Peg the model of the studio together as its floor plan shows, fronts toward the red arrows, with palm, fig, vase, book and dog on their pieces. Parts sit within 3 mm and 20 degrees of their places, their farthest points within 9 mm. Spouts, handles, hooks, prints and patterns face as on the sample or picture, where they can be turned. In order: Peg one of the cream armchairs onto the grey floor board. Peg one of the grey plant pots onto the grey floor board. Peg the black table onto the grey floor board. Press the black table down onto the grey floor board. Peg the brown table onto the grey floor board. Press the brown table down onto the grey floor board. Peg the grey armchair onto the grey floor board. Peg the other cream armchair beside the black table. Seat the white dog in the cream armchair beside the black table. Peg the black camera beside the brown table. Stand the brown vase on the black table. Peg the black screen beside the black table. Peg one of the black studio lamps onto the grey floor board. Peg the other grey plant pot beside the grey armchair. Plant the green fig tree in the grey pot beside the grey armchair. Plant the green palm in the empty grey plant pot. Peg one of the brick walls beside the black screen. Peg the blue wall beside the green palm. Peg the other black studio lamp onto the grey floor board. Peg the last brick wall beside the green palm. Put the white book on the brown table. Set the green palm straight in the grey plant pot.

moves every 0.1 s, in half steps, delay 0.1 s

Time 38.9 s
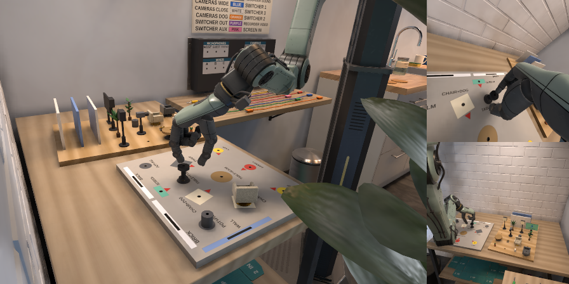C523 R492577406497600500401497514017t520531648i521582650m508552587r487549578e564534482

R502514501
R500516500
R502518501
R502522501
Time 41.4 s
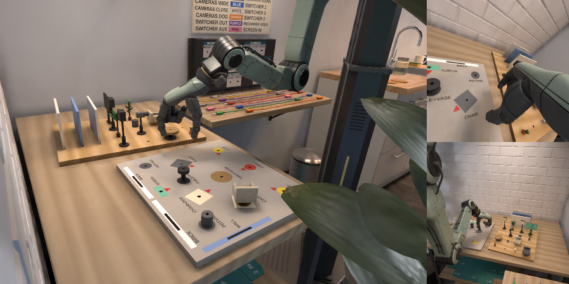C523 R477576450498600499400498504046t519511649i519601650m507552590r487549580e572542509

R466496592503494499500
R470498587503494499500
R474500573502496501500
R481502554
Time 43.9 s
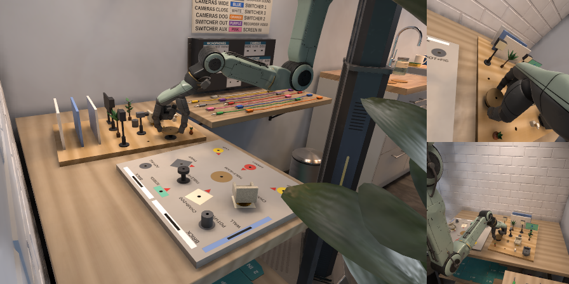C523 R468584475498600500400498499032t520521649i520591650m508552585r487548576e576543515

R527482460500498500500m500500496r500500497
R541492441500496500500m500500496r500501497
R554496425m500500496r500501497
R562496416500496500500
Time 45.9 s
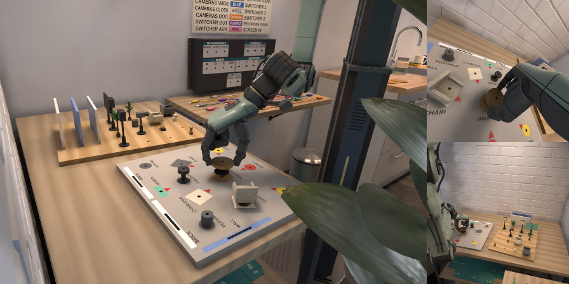C523 R511581414498600500401498488033t519521649i520591650m508554576r487551567e575541501

R499502502
R499506502
R500508500
R500508500
R500508500
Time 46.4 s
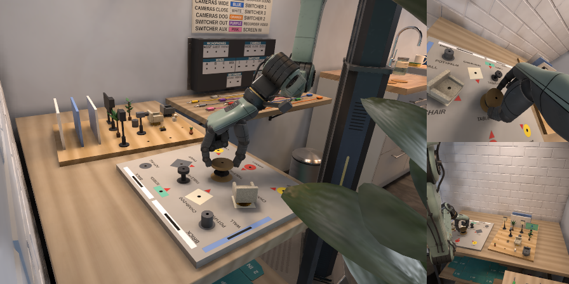C523 R511583414498600499401498488033t519521649i520591650m508554576r487551567e575541501

R500508500
hold
R500502500
hold
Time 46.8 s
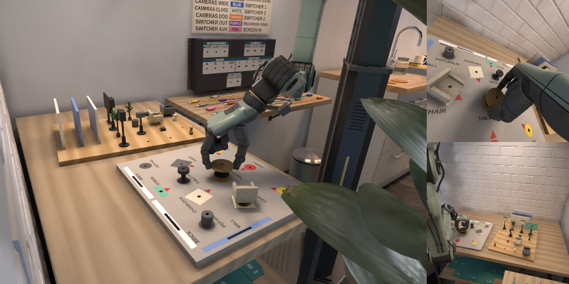C523 R511584414498600499401498488033t519521649i520591650m508554576r487551567e575541501

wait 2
Rt501510499i501491499
Rt499500500i500499500
Rt500499500i500501500
hold
Rt500499500i500501500
Ri500501500
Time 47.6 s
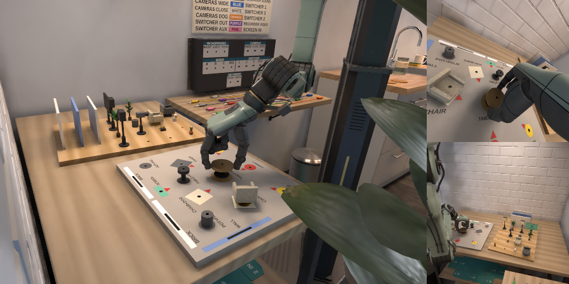C523 R511584414498600499401498488037t519518649i520593650m508554576r487551567e575541501

Rt500495500i500505500m500500501r500500501
Rm500499506r500498506
Rt501497500m500498509
Rm500498509r500499506
Rm500500507r500499507
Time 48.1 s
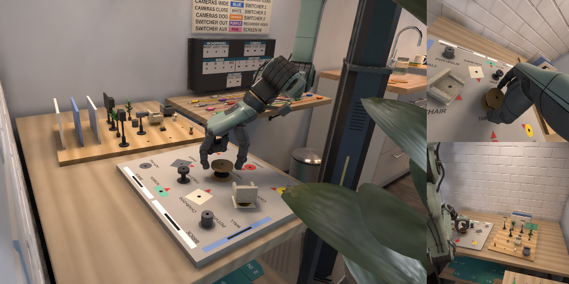C523 R511584414498600499401498488041t520514649i520597650m508552584r487549573e575541501

Rm500500505
R500496500
R500490500r500500502
R500484500
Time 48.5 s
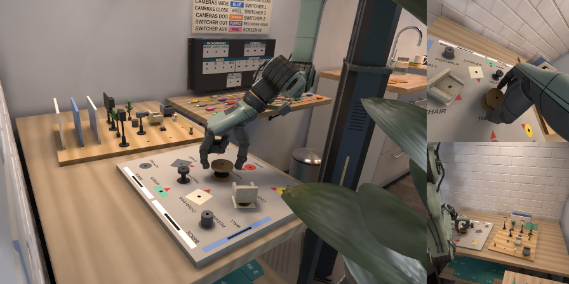C523 R511583414498600499401498488041t520514649i520597650m508552589r487548579e575541501

R500480500
R502482501t500501500i500499500
R506484501t500506500i500494500m500500499r500500499
R513488501t500501500i500499500m500501500r500499500
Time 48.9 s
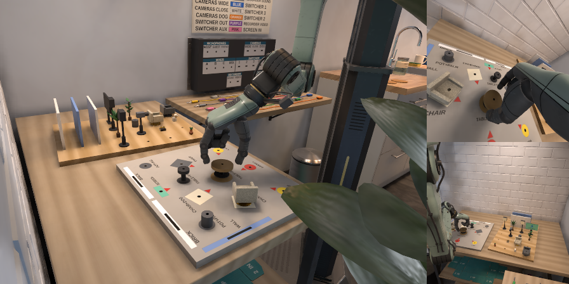C523 R511579415498600499401498488040t520515649i520596650m508552589r487549580e575541500

R518494502t500505500i500496500r500500499
R521498504t499499500i499502500r500500501
R526498504i500501500
R526500504
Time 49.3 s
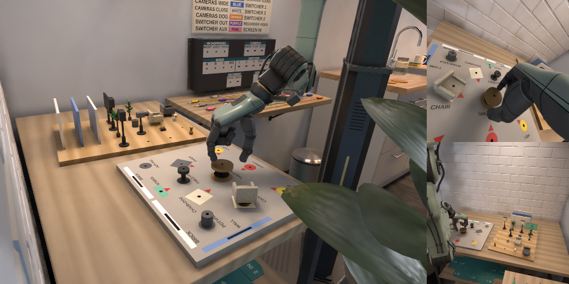C523 R516578415498600499401498488037t519517649i519595650m508553589r487548580e576541502

R524502503t500499500
R520504503
R515506502
R508508503
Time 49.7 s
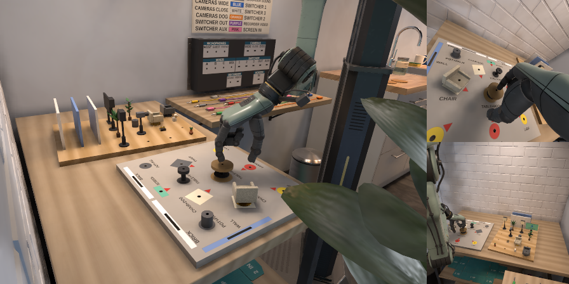C523 R520579416498600499401498488038t519517649i520596650m508553589r487548580e578542504

R503510499
R500512500
R500516500
R500520500
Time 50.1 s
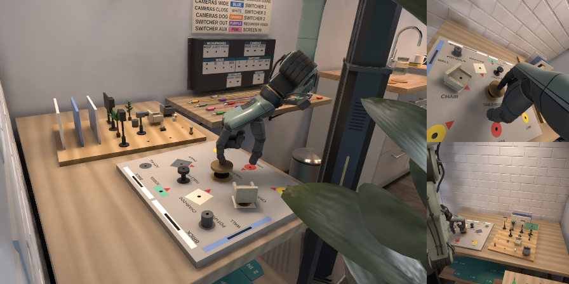C523 R521581416497600499401497488039t519517649i520596650m508553589r487548580e578542505

R500518500
R502516501
R502516501i500501501
hold
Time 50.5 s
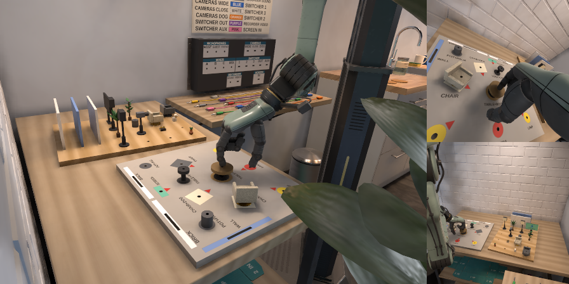C523 R521582416496600499401496488038t519517649i519595649m508553589r487548580e578542505

hold
R499506502502500497500
R499496502501500498500
R500490500
R499484502i500501500
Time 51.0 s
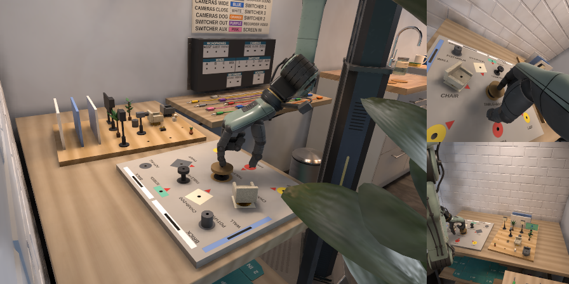C523 R521582416496600499401496488038t519517649i519596650m508553589r487548580e578542505

R494484513500500500500
R486484527500498500500t500499500
R473488547500496500500
R462494568500496500500
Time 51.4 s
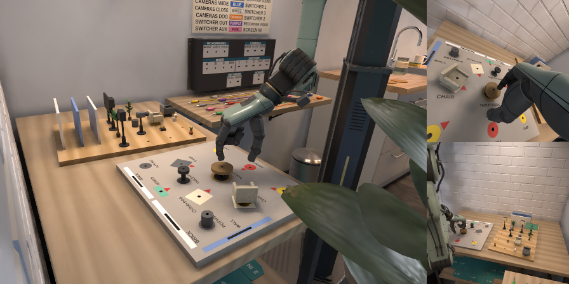C523 R518578420496600499401496487039t519516649i519596650m508553589r487548580e579542509

R453496584500494500500
R451494590500492500500
R450494592500492500500
R450494592502492501500
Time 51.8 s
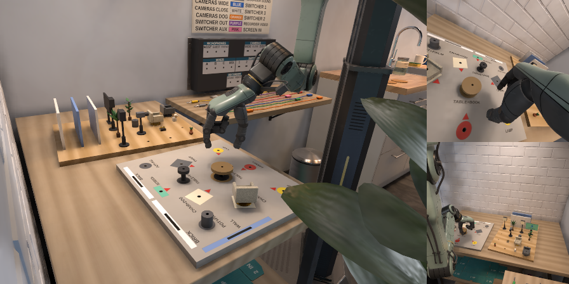C523 R508577438497600498402497482039t519516649i519596650m508553589r487548580e584543521

R450494589502492501500
R452494585502492501500
R453496584502492501500
R453496584502492501500
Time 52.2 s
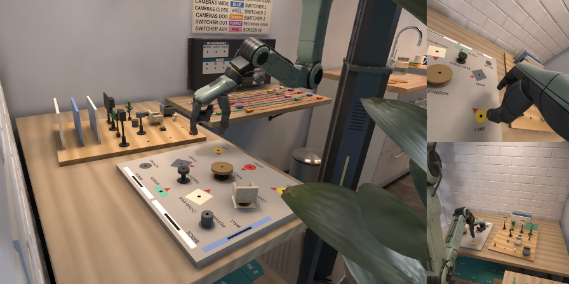C523 R497576457497600498403497475039t519516649i519596650m508553589r487548580e590542525

R455496585502492501500
R454494582502492501500
R454494582502492501500
R454494582502490501500
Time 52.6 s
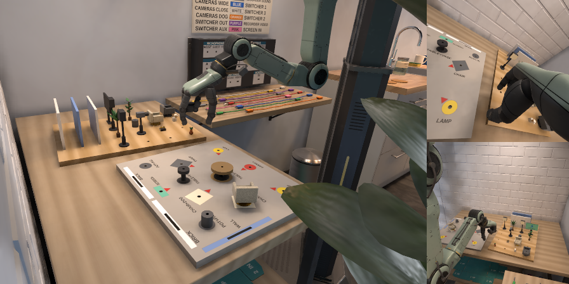C523 R487575476498600498405497469040t519516649i519596650m508553589r487548580e592542522

R455496585502490501500
R452496588502492501500
R450494589502492501500
R449494591501490498500
